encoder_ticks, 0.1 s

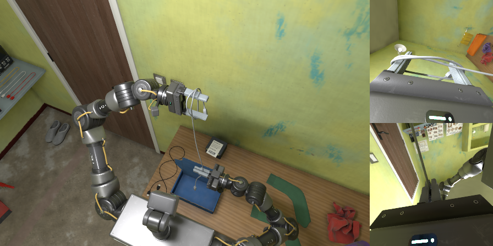R joints 46 35 -37 138 -41 1 82, 373 -1 599, 0 100 0, -100 0 0, 3. L joints 136 31 -78 88 -13 32 -135, 401 -21 1079, 0 -100 0, 0 0 -100, 94. Torso joints 934. Base. Camera -61 -196 1793, 46 25 -85, 41 -91 -5
2569,2443,1625,3619,1584,2054,2986,3,3595,2399,1163,3052,1904,2416,517,94,934,0,0,2048

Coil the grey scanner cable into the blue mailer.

2569,2445,1627,3617,1584,2057,2985,0,3595,2399,1163,3052,1904,2417,517,95,934,0,0,2048
